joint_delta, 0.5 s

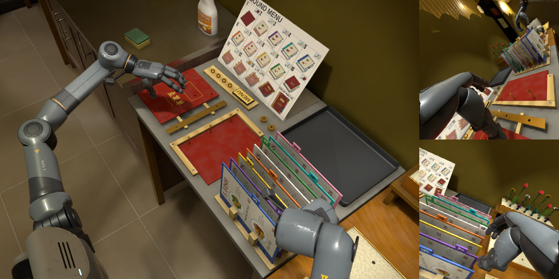R joints 86 59 -35 83 -103 94 -135, 592 -107 250, 2 25 -97, 100 -2 1, 50, tips 17 12 124, 26 79 125, 6 79 125, -15 78 121. L joints 6 99 -8 62 -17 71 101, 535 530 145, 37 -32 -87, -65 58 -49, 96, tips 17 13 122, 29 -106 123, 6 -107 125, -18 -107 121. Torso joints 451. Base. Camera 222 -327 1042, 30 53 -79, 87 -49 -1

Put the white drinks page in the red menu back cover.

R400523565510552393528463t500519500i498481500m500482500r502482500 L502500498500499499500500t500500500 B500500500
